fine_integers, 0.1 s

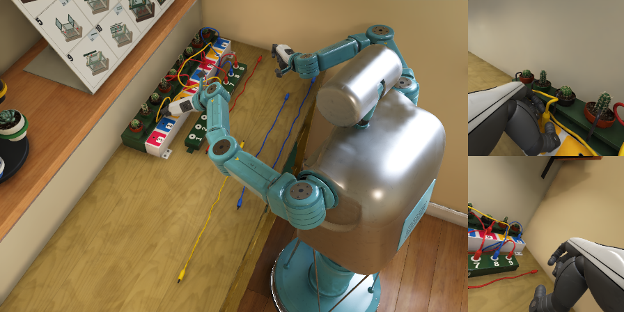R 566 -267 942, 43 -4 -90, 74 -56 38, 27, tips 16 18 106, 16 77 108, 6 43 74. L 755 95 868, 70 -13 -70, -21 -98 -3, 11, tips 18 -29 106, 17 -65 108, 7 -43 74. Base. Camera -114 737 2035, 38 -44 -81, -75 -66 0
56602,-26734,94227,25187,13290,5479,2726,1603,1767,10640,1597,7673,10798,649,4313,7389,75509,9536,86849,28294,-3219,11872,1057,1776,-2856,10630,1747,-6509,10765,654,-4319,7404,0,0,0

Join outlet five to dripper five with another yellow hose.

56608,-26741,94211,25183,13288,5479,2734,1595,1748,10637,1567,7685,10799,650,4314,7401,75542,9557,86790,28293,-3220,11871,720,1778,-3182,10628,1801,-6152,10766,653,-4324,7425,-17,-13,0
